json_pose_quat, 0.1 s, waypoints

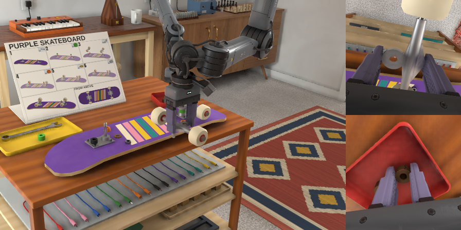R 31 -191 760, 0 0 -100, -73 69 0, 25. L 380 235 891, 0 0 -100, 100 2 0, 64. Base. Camera 1129 1054 1411, -60 -69 -40, -76 64 4
{"right": {"position": [0.031, -0.191, 0.760], "rotation": [0.000, 0.395, -0.919, 0.001], "gripper": 0.025}, "left": {"position": [0.380, 0.235, 0.891], "rotation": [0.002, -0.701, -0.713, 0.000], "gripper": 0.064}, "base": [0.000, 0.000, 0.000]}

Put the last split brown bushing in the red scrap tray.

{"right": {"position": [0.032, -0.190, 0.760], "gripper": 0.033}, "left": {"position": [0.380, 0.235, 0.892], "rotation": [0.000, -0.697, -0.717, 0.002], "gripper": 0.054}}
